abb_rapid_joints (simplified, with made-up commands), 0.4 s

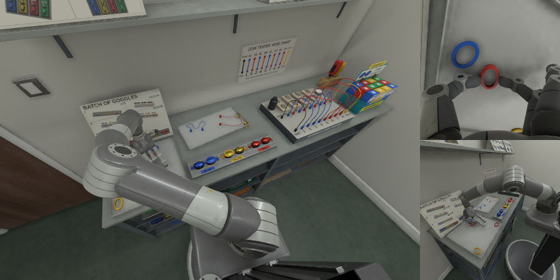R joints -67 62 -52 82 28 77 134, 562 364 837, -6 -3 -100, -86 -50 7, 34, tips 0 -30 157, 30 117 163, 0 27 160, -30 118 163. Torso joints 730. Base. Camera 14 139 1593, 61 -15 -78, -24 -97 0
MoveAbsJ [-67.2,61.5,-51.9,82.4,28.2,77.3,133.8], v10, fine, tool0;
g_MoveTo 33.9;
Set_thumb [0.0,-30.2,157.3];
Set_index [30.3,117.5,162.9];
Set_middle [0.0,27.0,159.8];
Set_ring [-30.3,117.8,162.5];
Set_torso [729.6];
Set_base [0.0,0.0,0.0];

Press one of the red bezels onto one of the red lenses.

MoveAbsJ [-67.6,59.5,-52.8,82.3,25.9,79.5,133.7], v80, fine, tool0;
g_MoveTo 18.6;
Set_thumb [0.0,-25.2,156.3];
Set_index [30.3,104.6,171.4];
Set_middle [0.0,18.8,157.2];
Set_ring [-30.3,105.0,171.1];
